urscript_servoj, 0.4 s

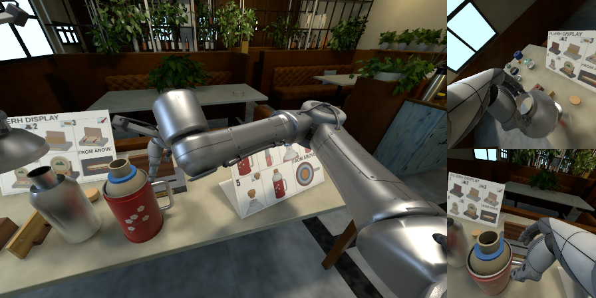R joints 87 40 -64 134 55 -91 122, 528 73 232, 3 42 -91, 100 -6 1, 64, tips 12 10 134, 26 90 136, 7 91 135, -11 43 71. L joints 152 72 -125 119 110 -102 130, 518 330 391, 0 -1 -100, -23 -97 1, 47, tips 13 -18 134, 26 -82 135, 7 -81 135, -11 -47 60. Torso joints 622. Base. Camera 141 -23 520, 81 -21 -55, -25 -97 0
servoj([1.5100, 0.6946, -1.1119, 2.3336, 0.9573, -1.5822, 2.1221]) # right
rq_move(98) # right
set_thumb([0.012, 0.010, 0.134]) # right
set_index([0.026, 0.090, 0.136]) # right
set_middle([0.007, 0.091, 0.135]) # right
set_ring([-0.011, 0.043, 0.071]) # right
servoj([2.6578, 1.2492, -2.1868, 2.0741, 1.9134, -1.7775, 2.2709]) # left
rq_move(139) # left
set_thumb([0.013, -0.018, 0.134]) # left
set_index([0.026, -0.082, 0.135]) # left
set_middle([0.007, -0.081, 0.135]) # left
set_ring([-0.011, -0.047, 0.060]) # left
set_torso([0.622])
set_base([0.000, 0.000, 0.0000])

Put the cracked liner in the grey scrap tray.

servoj([1.8012, 0.4992, -1.1288, 2.0519, 1.2465, -1.7391, 1.9589]) # right
rq_move(97) # right
set_index([0.026, 0.091, 0.136]) # right
set_middle([0.007, 0.090, 0.135]) # right
servoj([2.5781, 1.5456, -2.1892, 2.1634, 1.6241, -1.7792, 2.0191]) # left
rq_move(175) # left
set_thumb([0.013, -0.051, 0.125]) # left
set_index([0.024, -0.065, 0.132]) # left
set_middle([0.006, -0.065, 0.130]) # left
set_ring([-0.011, -0.046, 0.061]) # left
set_base([0.000, 0.000, -0.0001])
